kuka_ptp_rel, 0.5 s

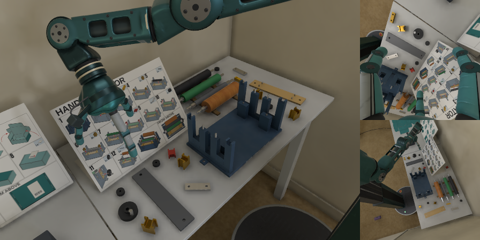R joints -48 71 15 31 -112 53, 409 438 273, 0 0 -100, 100 0 0, 148, tips 0 -84 153, 73 42 153, -73 42 153. Torso joints 780. Base. Camera -52 586 695, 59 -46 -66, -66 -75 -7

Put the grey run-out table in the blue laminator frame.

PTP_REL {A1 0.59, A2 -10.70, A3 17.25, A4 4.94, A5 -0.47, A6 14.63}
GRIP(127.4)
SET_thumb({thumb_x 0.0, thumb_y 12.0, thumb_z 0.0})
SET_index({index_x -10.0, index_y -6.0, index_z 0.0})
SET_middle({middle_x 10.0, middle_y -6.0, middle_z 0.0})
